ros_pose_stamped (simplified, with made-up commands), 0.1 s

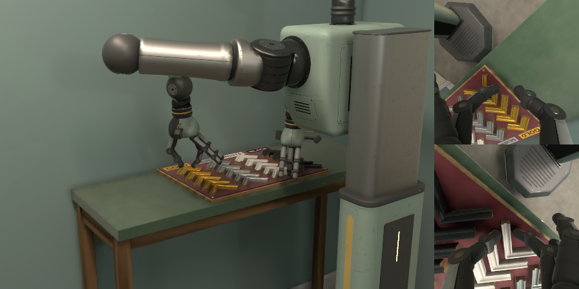R 356 -99 35, 0 8 -100, -70 72 6, 18, tips 0 -18 144, 23 78 145, 0 17 146, -23 78 145. L 374 295 129, -1 -8 -100, 71 70 -6, 22, tips 0 21 145, 23 -103 129, 0 -19 147, -23 -100 131. Base. Camera -981 1088 636, 80 -53 -28, -56 -83 -1
right_pose: {position: {x: 0.3561, y: -0.0991, z: 0.0347}, orientation: {x: -0.375, y: 0.926, z: 0.036, w: 0.014}}
right_gripper: {position: 0.0177}
right_thumb: {thumb_x: 0.0000, thumb_y: -0.0179, thumb_z: 0.1438}
right_index: {index_x: 0.0230, index_y: 0.0780, index_z: 0.1449}
right_middle: {middle_x: 0.0000, middle_y: 0.0174, middle_z: 0.1464}
right_ring: {ring_x: -0.0230, ring_y: 0.0775, ring_z: 0.1449}
left_pose: {position: {x: 0.3736, y: 0.2950, z: 0.1286}, orientation: {x: 0.384, y: 0.922, z: -0.037, w: 0.011}}
left_gripper: {position: 0.0218}
left_thumb: {thumb_x: 0.0000, thumb_y: 0.0207, thumb_z: 0.1448}
left_index: {index_x: 0.0230, index_y: -0.1029, index_z: 0.1288}
left_middle: {middle_x: 0.0000, middle_y: -0.0188, middle_z: 0.1468}
left_ring: {ring_x: -0.0230, ring_y: -0.1003, ring_z: 0.1313}
base: {forward: 0.0000, left: 0.0000, turn_left: 0.000}

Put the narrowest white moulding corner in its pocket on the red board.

right_pose: {position: {x: 0.3566, y: -0.1073, z: 0.0461}, orientation: {x: -0.376, y: 0.926, z: 0.036, w: 0.014}}
right_gripper: {position: 0.0215}
right_thumb: {thumb_x: 0.0000, thumb_y: -0.0211, thumb_z: 0.1439}
right_index: {index_x: 0.0230, index_y: 0.0840, index_z: 0.1419}
right_middle: {middle_x: 0.0000, middle_y: 0.0185, middle_z: 0.1464}
right_ring: {ring_x: -0.0230, ring_y: 0.0835, ring_z: 0.1419}
left_pose: {position: {x: 0.3736, y: 0.2950, z: 0.1287}, orientation: {x: 0.384, y: 0.922, z: -0.037, w: 0.010}}
left_gripper: {position: 0.0210}
left_index: {index_x: 0.0230, index_y: -0.1037, index_z: 0.1284}
left_middle: {middle_x: 0.0000, middle_y: -0.0182, middle_z: 0.1466}
left_ring: {ring_x: -0.0230, ring_y: -0.1026, ring_z: 0.1290}
